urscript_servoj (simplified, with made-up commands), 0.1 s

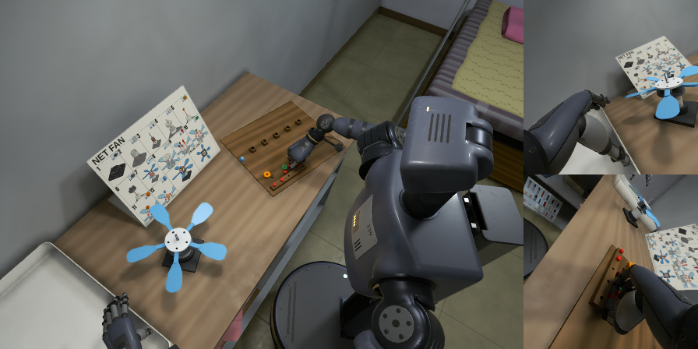R joints -49 34 39 113 85 -62 -76, 252 -445 16, 12 -8 -99, 68 73 3, 1, tips 18 34 106, 18 57 108, 6 43 68, -10 40 60, -21 40 54. L joints 48 41 -46 64 120 -46 -56, 668 213 151, 16 -54 -82, -67 55 -50, 96, tips 15 12 123, 21 -106 124, 4 -106 125, -13 -107 122, -28 -104 102. Torso joints 723. Base. Camera 358 361 1088, 2 -57 -82, -99 -11 5
right: servoj([-0.8600, 0.5880, 0.6881, 1.9719, 1.4766, -1.0784, -1.3276])
right: rq_move(252)
right: set_thumb([0.018, 0.034, 0.106])
right: set_index([0.018, 0.057, 0.108])
right: set_middle([0.006, 0.043, 0.068])
right: set_ring([-0.010, 0.040, 0.060])
right: set_little([-0.021, 0.040, 0.054])
left: servoj([0.8351, 0.7151, -0.8011, 1.1141, 2.0997, -0.8112, -0.9748])
left: rq_move(0)
left: set_thumb([0.015, 0.012, 0.123])
left: set_index([0.021, -0.106, 0.124])
left: set_middle([0.004, -0.106, 0.125])
left: set_ring([-0.013, -0.107, 0.122])
left: set_little([-0.028, -0.104, 0.102])
set_torso([0.723])
set_base([0.000, 0.000, 0.0000])

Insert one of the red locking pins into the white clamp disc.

right: servoj([-0.8717, 0.5929, 0.7091, 1.9930, 1.4829, -1.0886, -1.3100])
right: rq_move(255)
right: set_thumb([0.018, 0.035, 0.106])
right: set_index([0.019, 0.054, 0.107])
right: set_middle([0.006, 0.044, 0.067])
right: set_ring([-0.010, 0.041, 0.059])
right: set_little([-0.021, 0.041, 0.053])
